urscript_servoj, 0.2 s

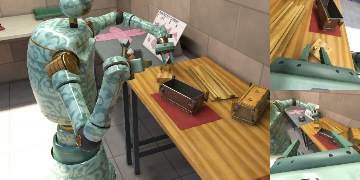R joints 41 46 26 121 -101 122 -73, 375 -279 333, 23 91 -35, 96 -16 22, 110. L joints 101 64 -104 94 -62 54 -79, 552 254 94, 24 -70 -67, -95 -32 -1, 33. Torso joints 276. Base. Camera 423 -1275 799, -4 87 -50, 100 3 -4
servoj([0.7096, 0.8063, 0.4607, 2.1114, -1.7552, 2.1266, -1.2797]) # right
rq_move(0) # right
servoj([1.7616, 1.1249, -1.8156, 1.6353, -1.0758, 0.9400, -1.3750]) # left
rq_move(179) # left
set_torso([0.276])
set_base([0.000, 0.000, 0.0000])

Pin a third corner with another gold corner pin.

servoj([0.7098, 0.8061, 0.4613, 2.1123, -1.7549, 2.1268, -1.2789]) # right
servoj([1.7241, 1.0944, -1.8138, 1.6275, -1.0735, 0.8867, -1.3642]) # left
rq_move(191) # left
set_base([0.000, 0.000, 0.0005])
